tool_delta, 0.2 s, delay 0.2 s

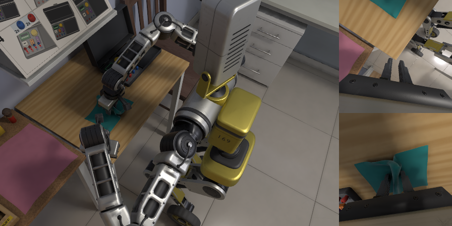R -157 923 616, -12 99 7, -50 0 -87, 28. L -144 857 382, 2 98 19, 99 0 -15, 18. Base. Camera 939, 8 83 55, 100 -9 0

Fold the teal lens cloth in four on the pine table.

R501500504500500500529 L500500500 B500500500
